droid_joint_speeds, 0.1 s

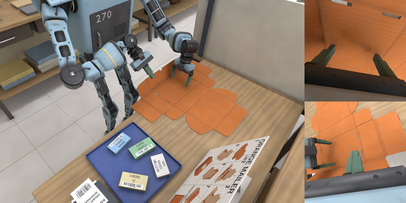R joints 60 24 -80 122 15 -89 -86, 401 -18 908, 59 19 -79, -4 -96 -26, 0. L joints 38 16 -26 90 38 -98 -61, 460 151 809, 0 -26 -97, 100 0 0, 100. Torso joints 496. Base. Camera 965 -614 1582, -47 50 -73, 72 69 0

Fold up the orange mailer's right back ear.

[-0.05, 0.57, 0.41, -0.28, 0.63, 1.12, -0.19, 1.00, -0.09, -0.02, -0.05, -0.01, -0.06, 0.11, 0.02, 0.09, 0.000, 0.000, 0.000, 0.00]
